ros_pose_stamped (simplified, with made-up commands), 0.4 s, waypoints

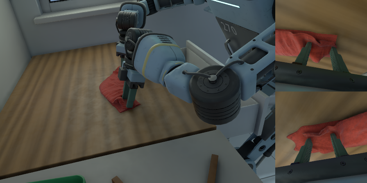R 493 -216 817, 13 -9 -99, 58 81 0, 46. L 532 53 818, 31 3 -95, -12 99 -1, 46. Base. Camera 580 693 1225, -11 -85 -51, -98 19 -10
right_pose: {position: {x: 0.4926, y: -0.2164, z: 0.8173}, orientation: {x: 0.304, y: 0.949, z: -0.024, w: 0.078}}
right_gripper: {position: 0.0459}
left_pose: {position: {x: 0.5317, y: 0.0535, z: 0.8182}, orientation: {x: -0.058, y: 0.986, z: 0.005, w: 0.156}}
left_gripper: {position: 0.0461}
base: {forward: 0.0000, left: 0.0000, turn_left: 0.000}

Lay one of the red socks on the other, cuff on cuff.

right_pose: {position: {x: 0.4827, y: -0.2305, z: 0.8162}, orientation: {x: 0.304, y: 0.949, z: -0.024, w: 0.076}}
right_gripper: {position: 0.0501}
left_pose: {position: {x: 0.5275, y: 0.0698, z: 0.8182}, orientation: {x: -0.058, y: 0.986, z: 0.006, w: 0.155}}
left_gripper: {position: 0.0503}
base: {forward: 0.0001, left: -0.0001, turn_left: 0.000}
